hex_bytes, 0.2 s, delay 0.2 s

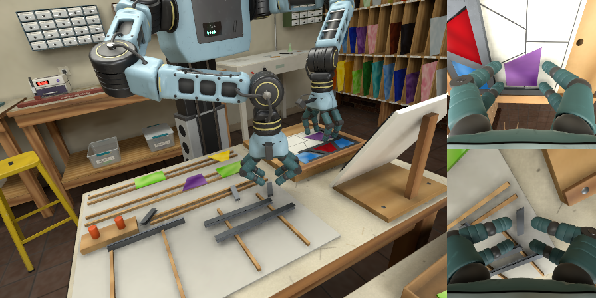R 69 336 483, 0 100 0, 99 0 -13, 22, tips 19 -19 109, 19 19 109, -19 19 109, -19 -19 109. L 268 328 717, 1 100 -2, -41 2 91, 57, tips 19 37 131, 19 -36 131, -19 -36 131, -19 37 131. Base. Camera 1211, -6 43 90, 99 13 0

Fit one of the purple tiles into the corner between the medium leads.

800800800800800800CCB8008008008008008008008008008008008007F97897FE85D80E8007C1800800800800800800800800800800800800800800800
